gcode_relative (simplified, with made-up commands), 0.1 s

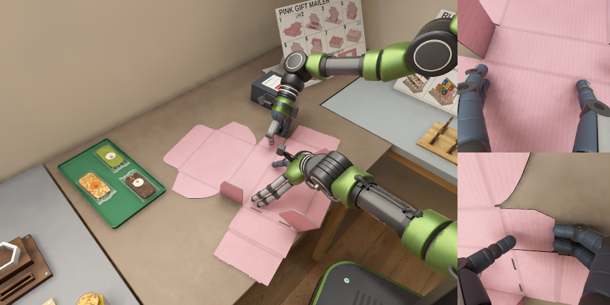R 551 -146 6, 0 20 -98, 2 -98 -20, 48, tips 0 -33 130, 12 33 131, -12 33 131. L 489 27 19, 64 12 -76, 14 -99 -5, 126, tips 0 75 146, 12 -74 147, -12 -74 146. Base. Camera 302 547 692, 36 -59 -72, -85 -53 1

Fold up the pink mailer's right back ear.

T1 G91 G1 X0.1 Y0.4 Z4.8 A0.0 B0.0 C0.0 S46.7
T2 G91 G1 X0.0 Y-0.3 Z0.0 A0.0 B0.0 C0.0 S116.9
